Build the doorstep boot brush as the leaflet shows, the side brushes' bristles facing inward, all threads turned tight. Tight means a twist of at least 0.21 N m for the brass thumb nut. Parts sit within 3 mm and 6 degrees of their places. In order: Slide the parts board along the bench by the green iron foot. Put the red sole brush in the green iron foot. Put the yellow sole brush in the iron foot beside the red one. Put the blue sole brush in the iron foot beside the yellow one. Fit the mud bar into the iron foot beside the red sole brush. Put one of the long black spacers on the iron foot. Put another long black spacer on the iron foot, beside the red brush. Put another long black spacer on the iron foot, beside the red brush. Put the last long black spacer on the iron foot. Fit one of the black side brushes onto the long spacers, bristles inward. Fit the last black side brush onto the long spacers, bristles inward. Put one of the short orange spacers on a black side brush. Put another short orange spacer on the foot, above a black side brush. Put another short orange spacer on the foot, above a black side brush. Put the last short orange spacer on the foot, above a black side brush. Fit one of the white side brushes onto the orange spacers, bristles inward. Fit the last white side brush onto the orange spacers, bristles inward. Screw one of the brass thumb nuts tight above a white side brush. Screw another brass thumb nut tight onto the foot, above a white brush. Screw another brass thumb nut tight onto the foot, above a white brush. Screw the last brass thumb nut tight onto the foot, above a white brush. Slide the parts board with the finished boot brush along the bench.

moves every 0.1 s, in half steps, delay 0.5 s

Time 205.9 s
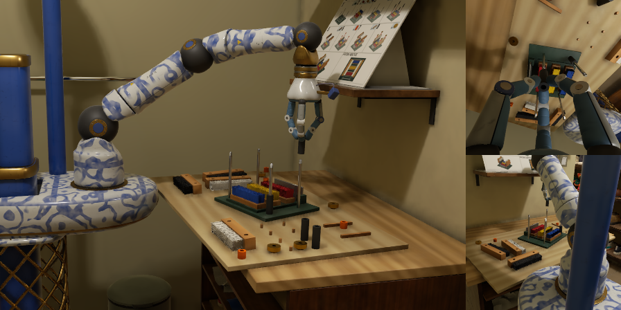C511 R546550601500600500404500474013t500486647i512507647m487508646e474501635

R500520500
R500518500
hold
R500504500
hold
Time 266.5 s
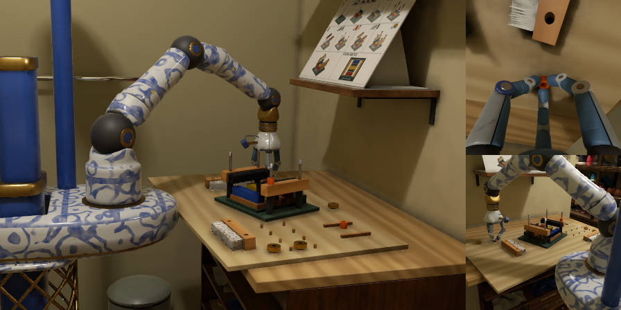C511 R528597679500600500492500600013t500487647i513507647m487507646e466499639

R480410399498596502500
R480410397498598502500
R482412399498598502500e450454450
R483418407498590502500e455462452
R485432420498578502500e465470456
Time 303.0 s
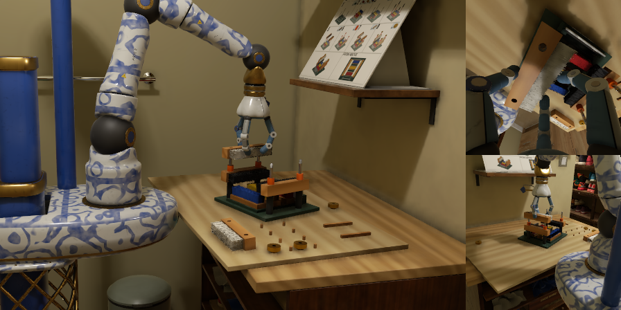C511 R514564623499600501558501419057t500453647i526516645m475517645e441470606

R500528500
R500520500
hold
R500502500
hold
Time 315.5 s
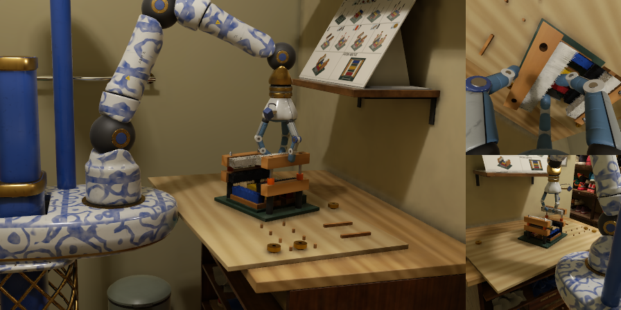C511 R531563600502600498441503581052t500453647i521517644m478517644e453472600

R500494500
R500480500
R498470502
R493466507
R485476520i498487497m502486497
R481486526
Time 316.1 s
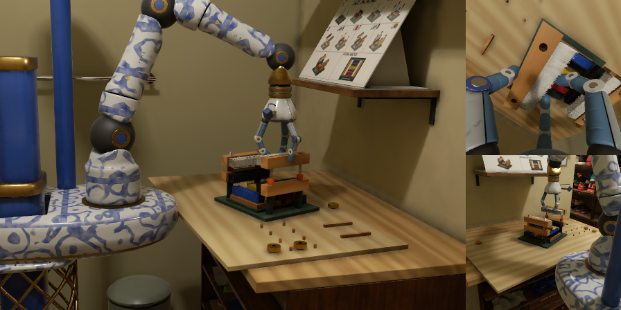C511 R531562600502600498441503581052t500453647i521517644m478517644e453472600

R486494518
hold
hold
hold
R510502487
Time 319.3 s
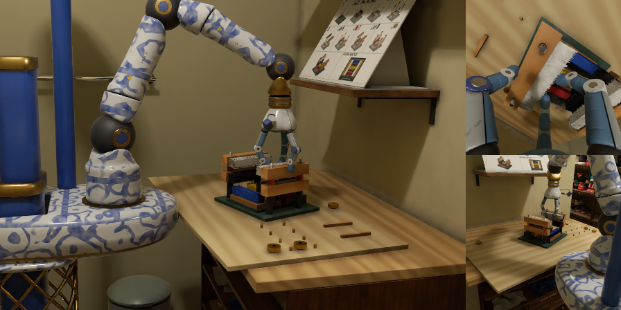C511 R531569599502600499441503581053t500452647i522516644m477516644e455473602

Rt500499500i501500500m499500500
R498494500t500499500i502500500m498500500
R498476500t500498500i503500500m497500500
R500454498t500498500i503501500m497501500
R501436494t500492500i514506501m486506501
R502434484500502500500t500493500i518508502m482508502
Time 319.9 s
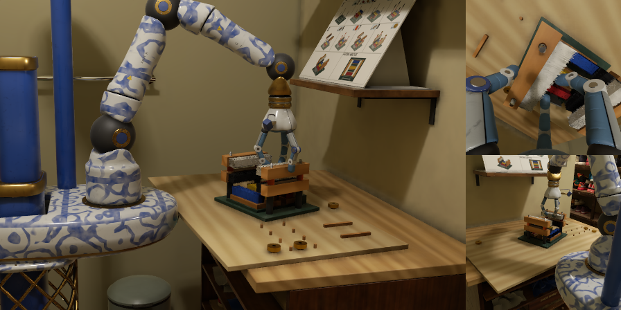C511 R531569599502600499441503581054t500451647i521517644m478517645e455473602

R503462460500504502500t500497500i516506502
R506502434500504502500t500504500i498496501m503496501
R509534410500506502500t500510500i490493500m510493500
R509548394500508500500t500512500
R508554386500508500500t500512500i490494500m510494500
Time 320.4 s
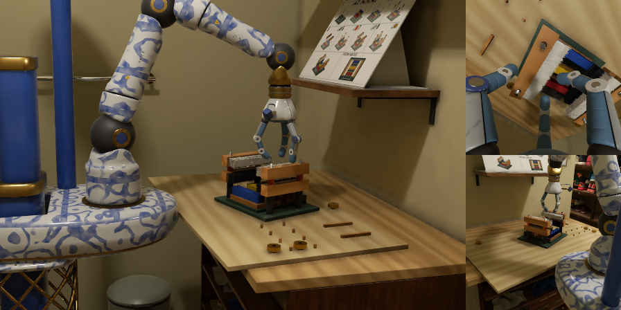C511 R531559599503600499441503581071t500444647i530521645m469521646e451471599

R508556384502508500500t500512500i496497500m509495500e552522484
R508556384500508500500t500512500i496497500m505497500
R510554384500508500500t500513500i496498500m504498500
R508554384500508500500t500502499i496498499m503498499
R510556386500508500500t500506498i489494497m510494497
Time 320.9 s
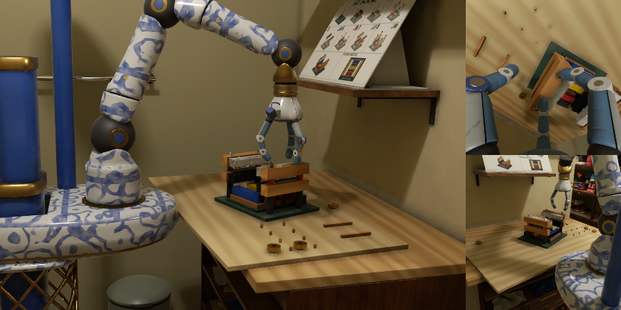C511 R533563578501600499446502584063t500453647i530518647m469518647e458474595

R508560398500506500500t500505500i499499500m500499500
R506562416498506500500t500507499i495497498m505497498
R504560450498504500500t500499500i504502501m496502501e539536476
R502552480t500500501i503502501m497502501
R500532498t500500501
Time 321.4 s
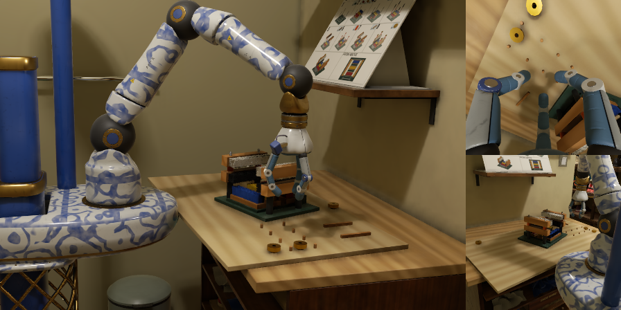C511 R535578547500600500452500588041t500468646i523514646m477513646e474482586

hold
hold
R500498500
hold
hold
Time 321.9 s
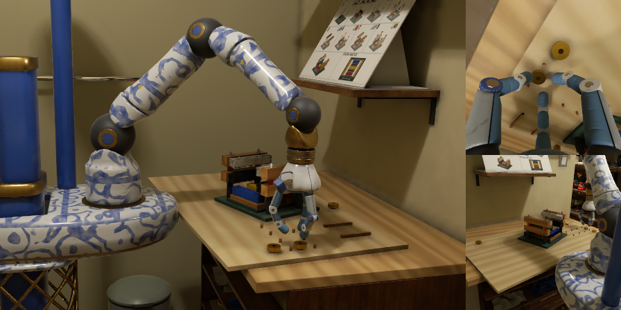C511 R537593532499600500455500589036t500472647i522513646m478512646e484491579

hold
R510514499t500501500
R519528496t500503500i498499500m502499500
R515524496t500505500i496498500m504498500
R506510499t500505500
Rt500505500i496498500m504498500
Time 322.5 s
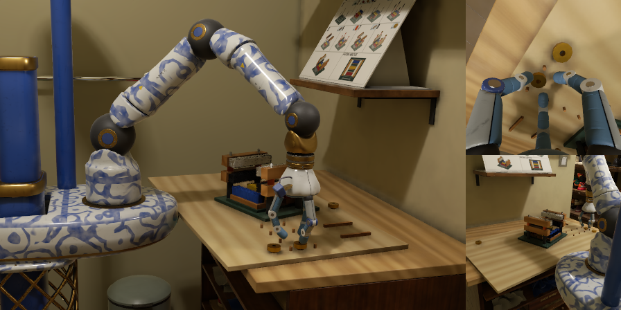C511 R536593532500600500455500589037t500473647i523513646m477513646e483490579

Rt500505500i496498500m504498500
Rt500501500i496498500m502499500
Rt500503498i496497498m504497498
Rt500507496i492495495m509494495
R500496502t500511495i488493493m513493493
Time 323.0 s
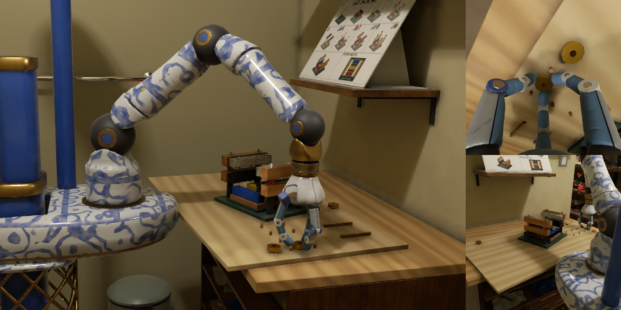C511 R539597532500600500455500589027t500479647i519511646m481511647e486493578

R497478508500498500500t500510496
R494456517500494500500
R488440547500484500500
R481434578500474500500
R474428600500468500500e434444550
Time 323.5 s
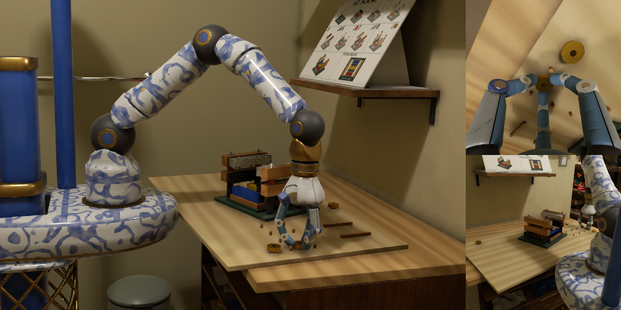C511 R539597532500600500455500589024t500481646i518510646m482510646e486493578

R474426604500468500500
R474426604502466502500
R474426604502466502500
R474424604500466502500
R474426604500466502500
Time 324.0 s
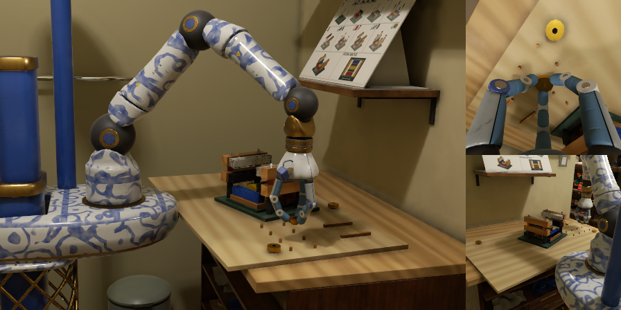C511 R535582546501600499441501581023t500481646i517510646m483510646e474482586

R477434594502470502500
R481446578502476502500
R488472553502482502500
R493496527500490500500
R499506510i489492495m512495495
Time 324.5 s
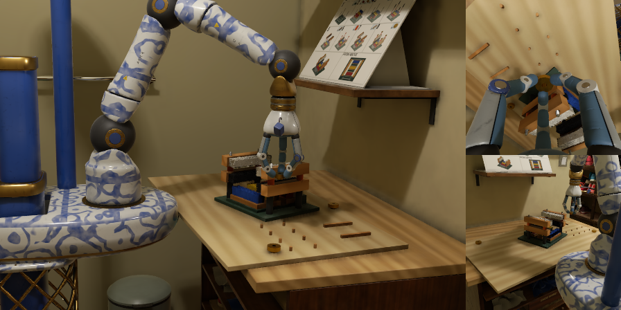C511 R528563573501600499419501559023t500481646i517510646m483510646e454471592

R500502502502500500500
hold
hold
R502506500
R504514502498500500500
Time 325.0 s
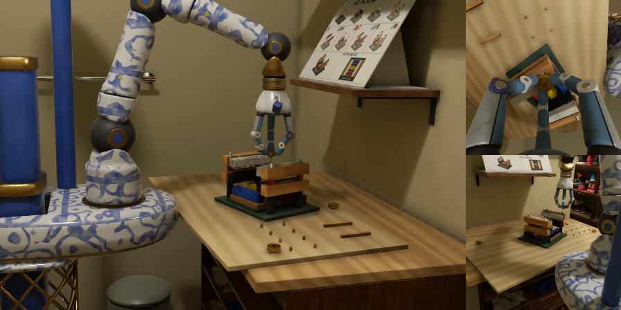C511 R525557585500600499412501548023t500481646i518510646m483510646e447469592

R504518500i487493493
R502518500
R500518500
R500516500
R500510500
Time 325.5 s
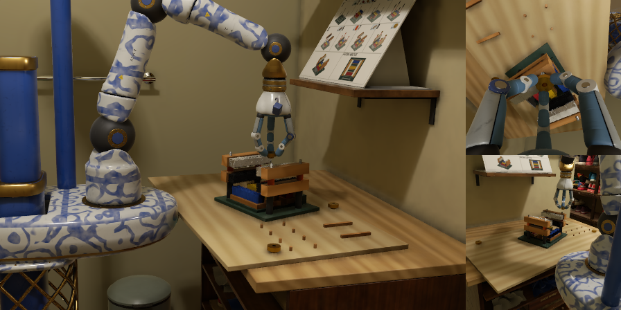C511 R525558586500600500412500548024t500481646i518510646m484511646e448470593

hold
hold
R500500500500548500500t500510496i487493494m512493494
R500500500500594500500t500511495i486492493m513493493
R500500500500616500500i485493493m513492493e502504516
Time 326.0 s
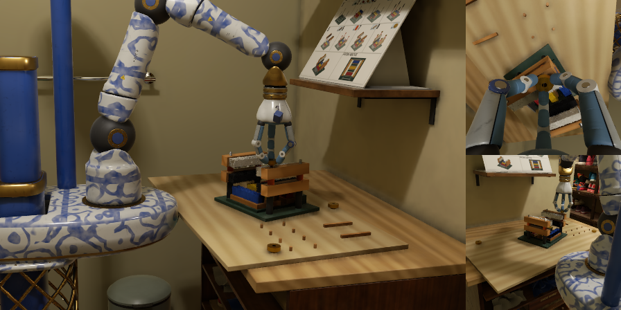C511 R526563586500600499412500548024t500481646i518510646m483510646e450470593

R500500500500618500500
R500500502500620500500
R500500502500620500500
R500500502500620500500
R500502502500618500500
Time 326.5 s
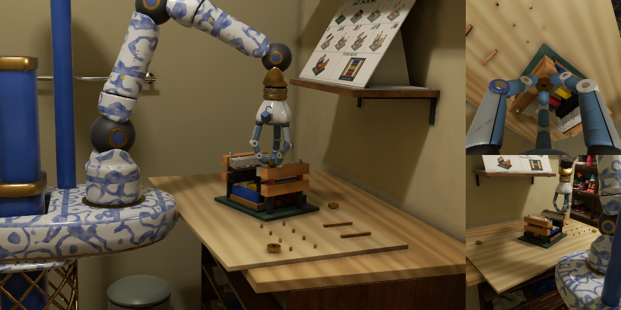C511 R526563586500600499449500586023t500481646i518510646m483510646e450470595

R500502502500618500500e504504521
R502500502500618500500
R502500502500618500500
R502502500500620500500
R502502500500620500500e505508529
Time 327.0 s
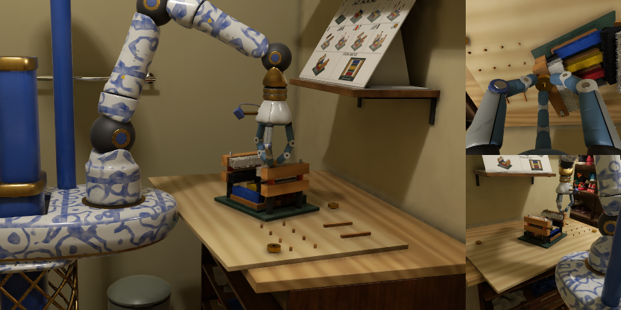C511 R526563585500600500551500586023t500481646i518510646m483509646e450471598

R502502500500620500500m513495494
R502502500498618500500
R502502500498618500500
R502502500500620500500e511516544
R502502498500620500500
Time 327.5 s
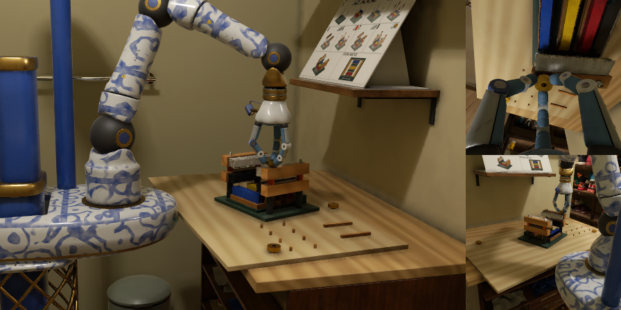C511 R525563586500600500600500496023t500481646i518510646m483509646e451472603

R502502498498618502500
R502502498498618502500
R502502496498620500500
R500502496498620500500e519536557
R500502496500620500500
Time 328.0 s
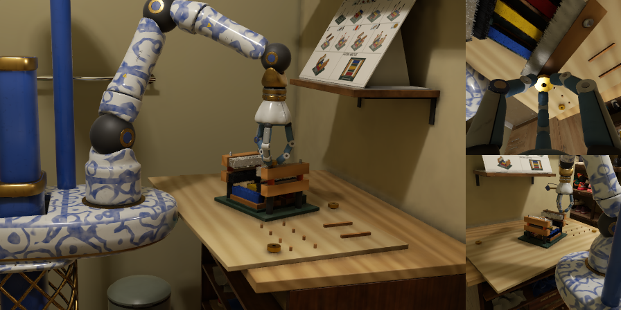C511 R525563586500600500554500416023t500481646i517510646m483510646e452474610

R500502496500620500500
R498502496500618502500
R498502496498618502500m514494494
R498502496498620502500e529556546
R498502496500620502500
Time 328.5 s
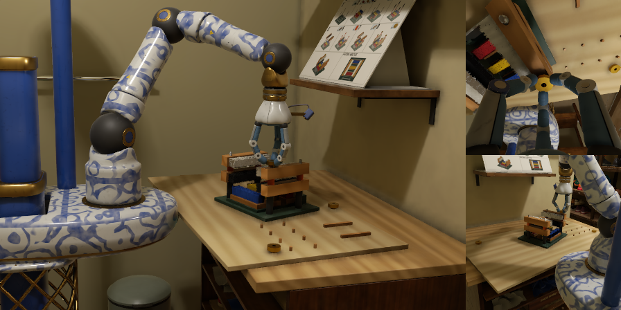C511 R526563586500600500443500418023t500481646i517510646m483510646e457483626

R498502496500620502500
R498502496500612502500
R498502498500572500500
R498502498500528500500
hold
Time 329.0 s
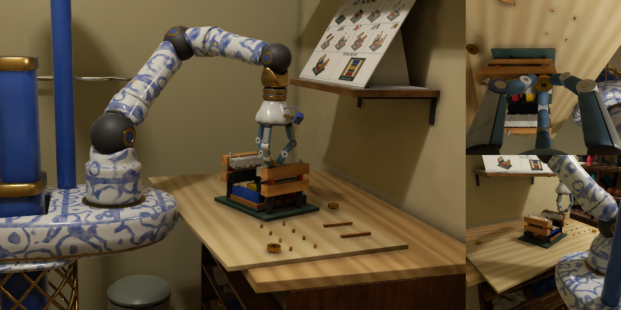C511 R526563586500600500401500510023t500481646i517510646m483510646e464496637

R498502498500500502500
Rt500508497i489494495m511495495
Rt500503499i496498499m504498499
Rt500499500i501500500m499500500
Rt500499500i501501500m499501500
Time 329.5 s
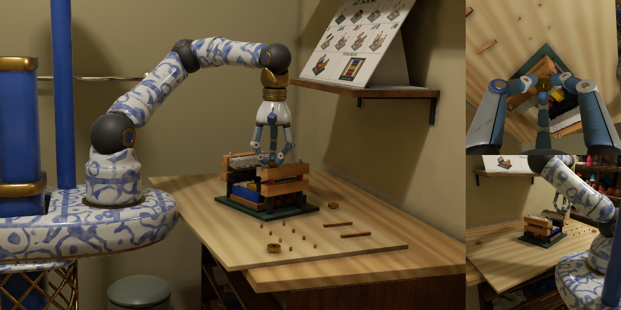C511 R526563586501600500420500560023t500481646i517510646m483510646e467502641

Rt500498500i502501500m499501500
Rt500498500i502501500m499501500
Rt500497500i502501500m498502500
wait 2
Rt500499500
R500500500500492500500t500499500i501501500
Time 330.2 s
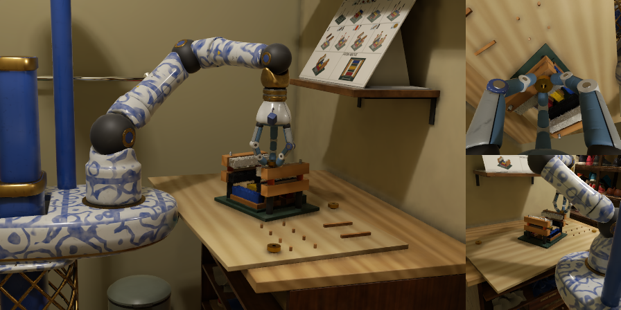C511 R526563586500600500420500560029t500478647i519511646m480511647e467502641

R500500500500452500500t500499500
R500500500500408500500e482464482
R500498500500384498500i501500500
R500498500500378498500
R498498500500378500500
R500500500500378500500e477456459
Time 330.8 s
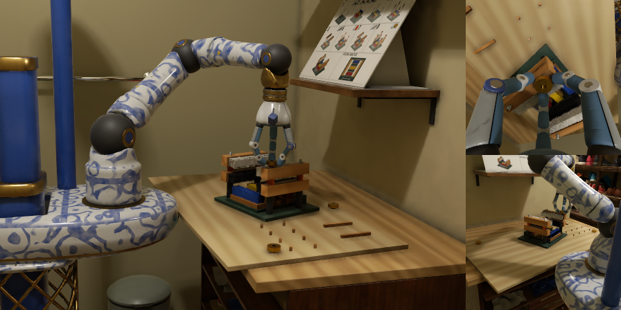C511 R525563586500600500417500555034t500475647i521512646m478513647e467502641

R500500502502378500500
R500500502502378500500
R500498500500380498500
R500498500500380498500e480466451
R500498500502380500500
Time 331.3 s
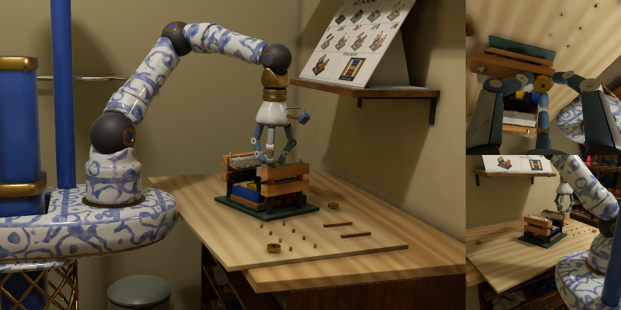C511 R525563586500600500416499446035t500475647i522513646m478513647e460488631

R500500500502378500500
R500500500502378498500
R498498500500378498500
R500498500500380500500e492486465
R500498500500380500500
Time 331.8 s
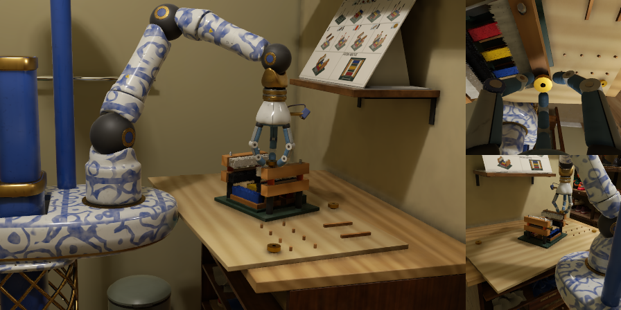C511 R525563586500600500509500400035t500475647i522513646m478513647e455478618

R500500500500380500500
R500500498502380500500
R500500500502378500500
R500498500500378500500
R500498500500380500500e498496486
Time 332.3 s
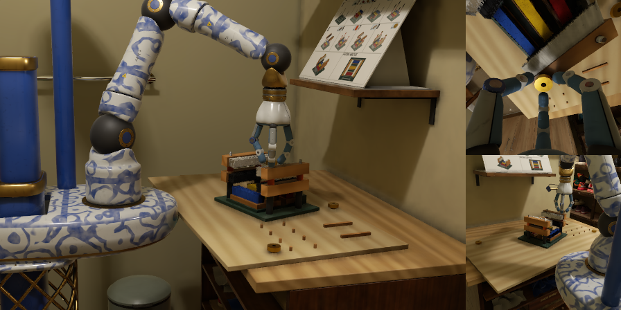C511 R525563586500600500593500463035t500475647i522513646m478513647e452473606

R500500500500380500500
R500500500500378500500
R500500500500378500500
R500498500502378500500
R500500500502380500500
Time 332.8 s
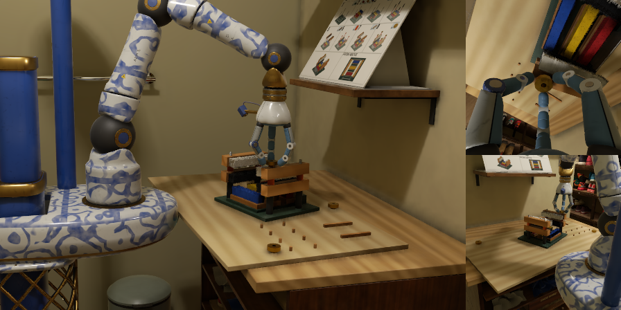C511 R525563586500600500576500565035t500475647i522513646m478513647e451471599

R500500500500380500500
R500500500500378500500t500501500i499499500m501499500
R500498500500378500500t500504499i496498499m505497498
R500498500502386500500t500501500i499499500m501499500e498500498
R500500500500428500500
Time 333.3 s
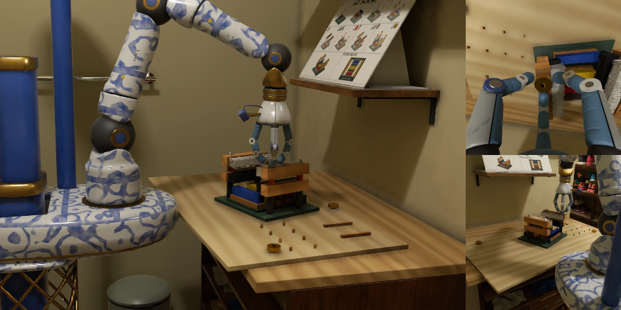C511 R525563586500600500477500597035t500475647i522513646m478513647e450470595

R500500500500472500500
hold
hold
R500500500500506500500t500503500i498500500m503499500
R500500500500520500500t500505500i496498500m505498500
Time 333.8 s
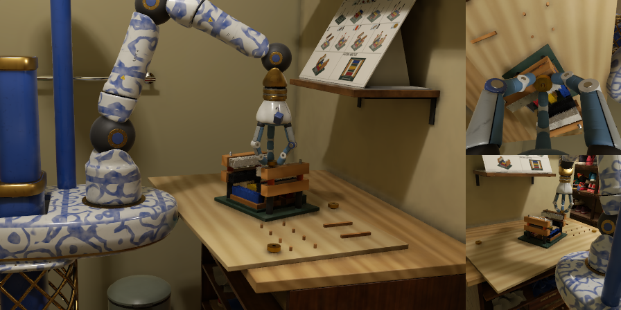C511 R526563586499600500407500537031t500477646i520511646m480511646e450470594

R500500500500558500500t500505500m505497500
R500500500500596500500t500502500i497498500m500499499
R500500500500616500500t500503499i498499499m504496498
R500502500498620500500t500507497i492496496m509493495
R500500500498620500500t500512494i486493493m515490492
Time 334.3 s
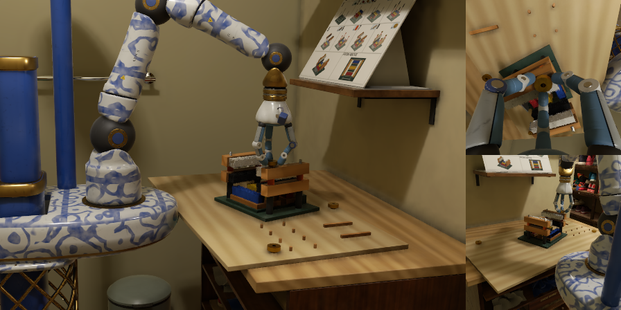C511 R525563586500600500408500540028t500479647i519511646m481512647e450470594

R498500500500620500500t500513494i485492492m516490492
R498500500500620500500e502504518
R500500500500620500500
R500500502500622500500t500511495
R498500500500622500500i485493493
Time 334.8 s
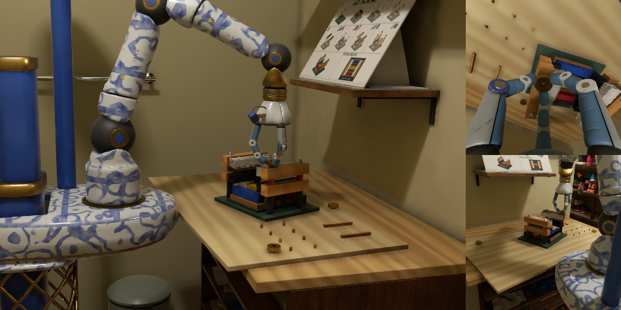C511 R526563586500600500482500598024t500480646i518509646m483511646e450470595

R498500500500620502500
R500500502500620502500e505506525
R500500500500620500500
R500500502500620500500
R500500500500620500500e506510533
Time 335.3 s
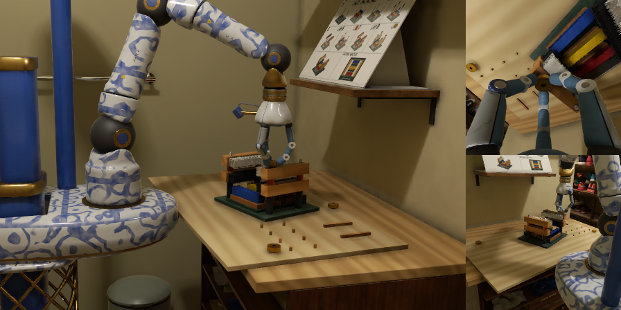C511 R525563586500600500579500561023t500481646i518509646m483511646e450471599

R500500500500620500500
R500502502498620502500
R500502500500622502500
R500502500498622500500e512520550
R500502500498620500500
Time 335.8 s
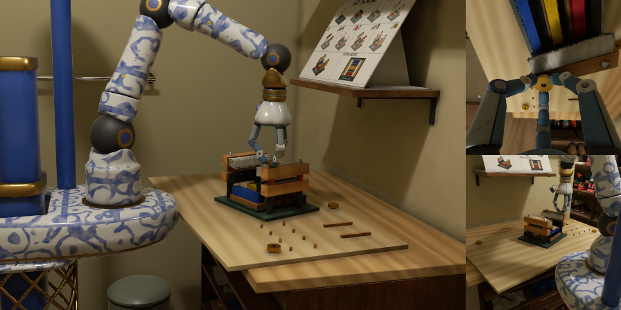C511 R525563586500600500591500459023t500481646i518509646m483510646e451473606

R500502500500620500500
R500502500500620500500e520536555
R500502498500622502500
R500502500500622502500
R500502498500620502500
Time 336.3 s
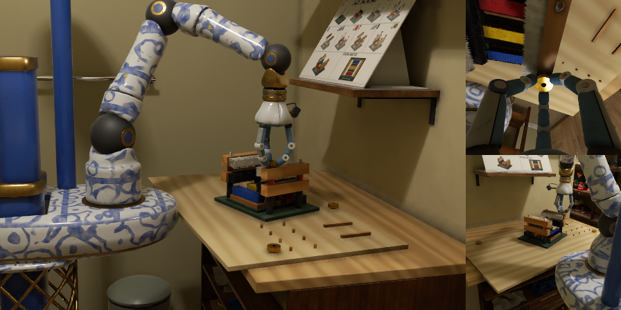C511 R525563586500600500507500400023t500481646i518509646m483510646e454477617

R498502498498620502500
R498502498498620502500i484494492m514492493
R498502498498622500500e527554542
R498502498500622500500
R498500498500612502500
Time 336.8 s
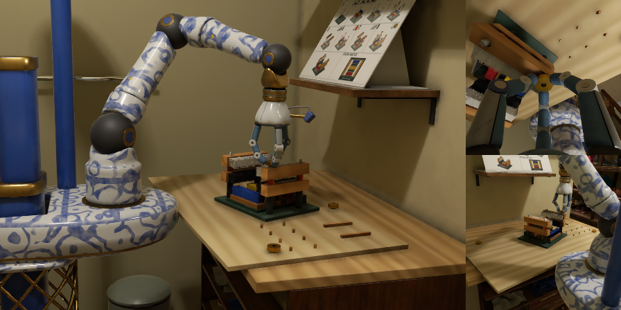C511 R525563586500600500415500448023t500481646i518509646m483510646e459487631

R498502498500572502500
hold
R498500498500506500500
hold
hold
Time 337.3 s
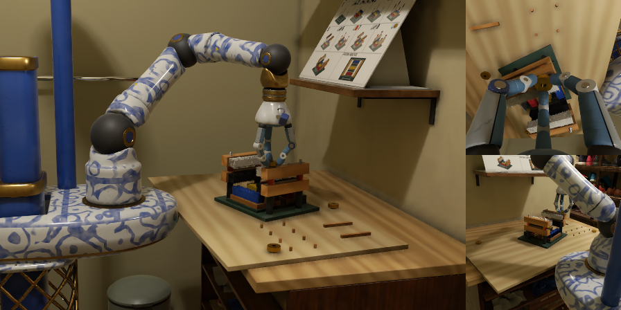C511 R526563586500600500413500549023t500481646i517509646m483510647e466500640

R498500500500492500500t500509496i489495495m511494495
R498500500500478500500t500503499i496498499m504498499
R498500500500440500500t500499500i501500500m500501500e491478487
R498500500500402500500t500499500i501500500m500501500
R500500500500382500500t500499500i502501500m499501500
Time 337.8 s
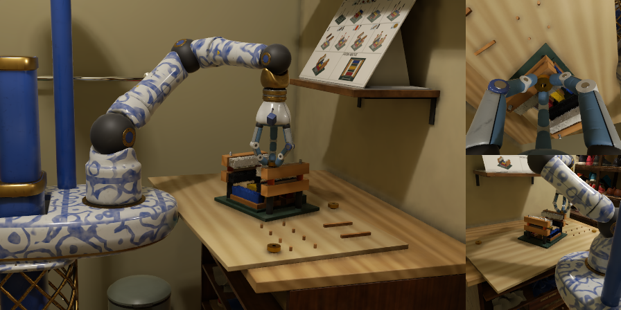C511 R526563586500600500420500560023t500481646i517510646m483510647e466502641

R500500500500378500500t500498500i502501500m498501500
R500500500500378500500t500497500i503501500m497502500
R500500500500378500500t500498499i501500499e477456457
R500498500502378500500i501500500
R500498500502378500500t500499500i501501501
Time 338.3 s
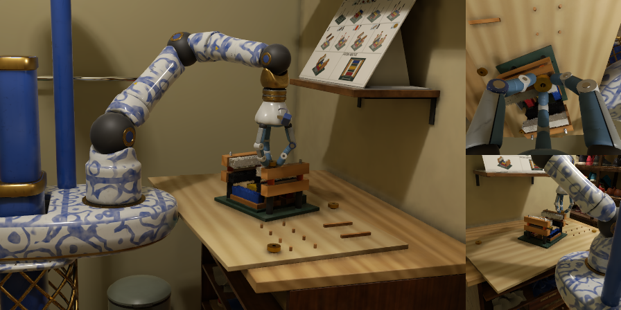C511 R525563586500600500400500503028t500478647i519511646m481511647e463494637

R500498500502378498500e478462449
R500500500500380498500
R500500502500380498500i501500500
R500498500502378500500
R500498500502378500500
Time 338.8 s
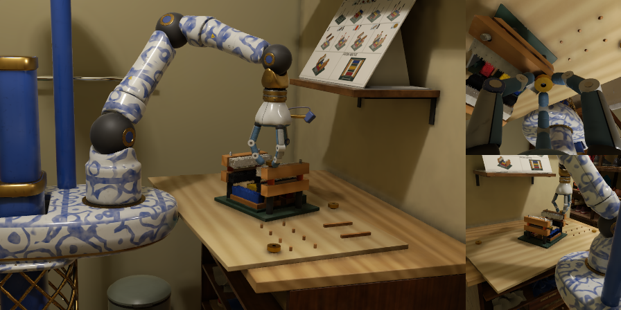C511 R525563586499600500452500412033t500475646i521512646m478513647e457482624

R500498500500380500500e491484461
R500498500500380498500
R500500500502380498500
R500500498502378500500
R500500500500378500500
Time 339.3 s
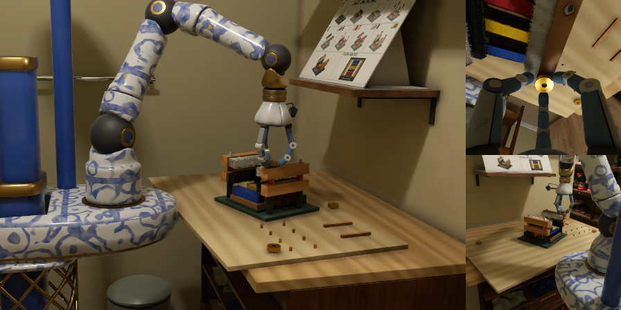C511 R525563586500600500556500417035t500475647i522512647m478513647e453475611

R500498502500378500500
R500500500500380500500e498498486
R500500498500380500500
R500500500500380500500
R500498500500378500500
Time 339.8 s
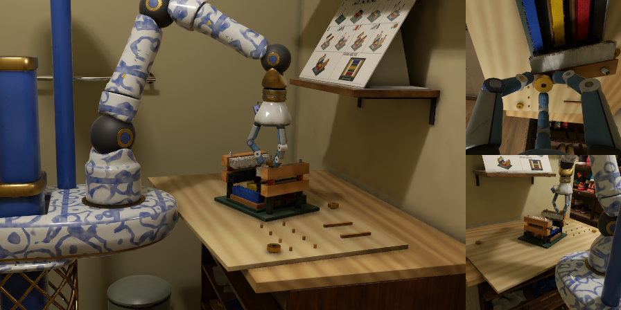C511 R525563586500600500600500501035t500475647i522512647m478513647e451472603

R500498500500378500500
R500500500500378500500
R500500500502378500500
R500500500502380500500
R500498500500380500500i499500500m501499499
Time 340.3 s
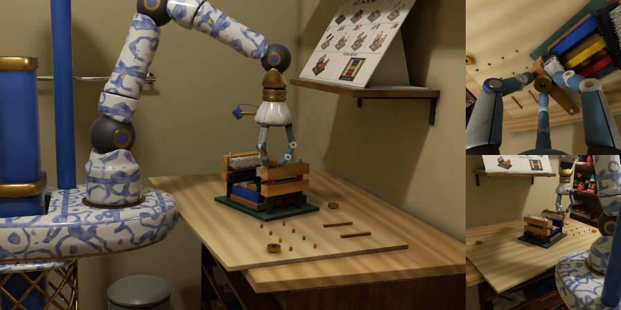C511 R525563586500600500535500594035t500475647i522512647m478513647e450471597

R500498500500378500500t500504499i495497498m506496498
R500500500500386500500t500502500i498499500m501499500
R500500500500428500500t500504499i495497498m505497498e498498502
R498500500500472500500t500499501i501501501m498501501
hold
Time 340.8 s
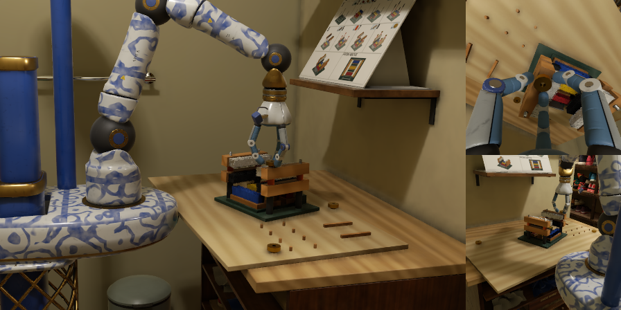C511 R525563586500600500433500574035t500475647i522512647m479513647e450470594

hold
R500498500500506498500t500503500i498499500m502499500
R500498500500520500500t500506500i496497500m505497500
R500500500500558500500t500506500i496497500
R500502500500596500500t500501499i495497500m502499500
